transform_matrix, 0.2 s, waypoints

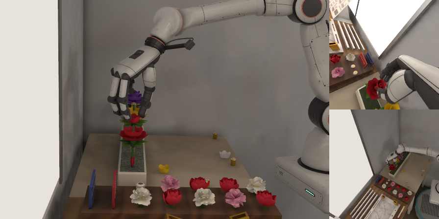R 702 -62 226, 0 0 -100, 95 32 0, 32, tips 21 40 177, 34 94 178, 9 93 178, -14 58 87, -31 57 78. Base. Camera 1030 1157 553, -32 -92 -24, -95 31 5
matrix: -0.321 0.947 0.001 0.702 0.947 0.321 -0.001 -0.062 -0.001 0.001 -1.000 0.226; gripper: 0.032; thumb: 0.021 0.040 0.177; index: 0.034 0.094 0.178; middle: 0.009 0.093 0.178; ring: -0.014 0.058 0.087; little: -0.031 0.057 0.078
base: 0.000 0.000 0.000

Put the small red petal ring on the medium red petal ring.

matrix: -0.322 0.947 0.000 0.702 0.947 0.322 0.001 -0.063 0.001 0.000 -1.000 0.221; gripper: 0.018; thumb: 0.021 0.045 0.176; index: 0.033 0.092 0.178; middle: 0.009 0.090 0.177; little: -0.030 0.057 0.078
